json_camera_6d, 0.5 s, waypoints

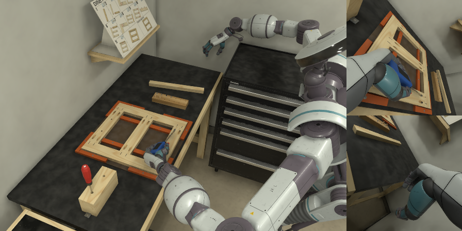R 271 -430 2103, -18 58 79, -95 11 -30, 65, tips 21 15 153, 30 100 155, 6 100 155. L -59 150 1455, 32 -42 85, 90 -14 -41, 35, tips 21 -30 153, 29 -86 155, 6 -85 153. Base. Camera 1154, 3 -75 -66
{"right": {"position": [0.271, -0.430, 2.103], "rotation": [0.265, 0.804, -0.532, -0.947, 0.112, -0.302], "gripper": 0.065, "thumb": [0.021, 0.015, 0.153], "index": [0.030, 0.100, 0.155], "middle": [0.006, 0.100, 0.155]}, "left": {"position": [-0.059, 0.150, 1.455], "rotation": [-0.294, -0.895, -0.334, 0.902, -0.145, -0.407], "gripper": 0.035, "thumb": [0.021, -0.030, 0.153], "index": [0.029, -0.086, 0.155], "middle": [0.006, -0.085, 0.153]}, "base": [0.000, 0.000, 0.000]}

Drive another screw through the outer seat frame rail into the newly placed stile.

{"right": {"position": [0.273, -0.429, 2.108], "rotation": [0.269, 0.801, -0.535, -0.945, 0.113, -0.305], "gripper": 0.065, "thumb": [0.021, 0.015, 0.153], "index": [0.030, 0.100, 0.155], "middle": [0.006, 0.101, 0.155]}, "left": {"position": [-0.050, 0.144, 1.471], "rotation": [-0.286, -0.901, -0.326, 0.905, -0.143, -0.400], "gripper": 0.020, "thumb": [0.023, -0.068, 0.140], "index": [0.029, -0.063, 0.148], "middle": [0.007, -0.070, 0.148]}, "base": [0.000, 0.000, 0.000]}
